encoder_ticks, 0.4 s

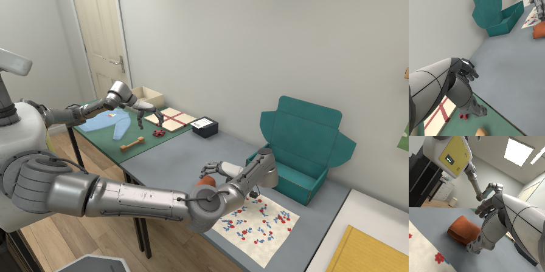R joints 58 44 -45 53 142 -107 -95, 611 -223 63, -32 54 -78, -41 66 63, 78, tips 11 2 134, 25 97 136, 7 95 136, -11 99 132. L joints 33 55 -24 136 49 -84 41, 574 229 149, 8 -5 -100, -92 38 -10, 80, tips 11 -3 134, 24 -99 135, 7 -99 135, -11 -99 132. Torso joints 648. Base. Camera 131 -784 724, 53 68 -51, 79 -61 1
2711,2549,1539,2653,3666,834,967,78,11,2,134,25,97,136,7,95,136,-11,99,132,2419,2677,1780,3592,2606,1088,2512,80,11,-3,134,24,-99,135,7,-99,135,-11,-99,132,648,0,0,2048

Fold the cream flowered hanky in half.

2735,2620,1535,2780,3641,899,1050,82,11,2,133,25,100,135,6,100,135,-11,100,131,2551,2504,1602,3516,2429,911,2720,81,11,-3,134,24,-99,135,7,-99,135,-11,-100,132,648,0,0,2048
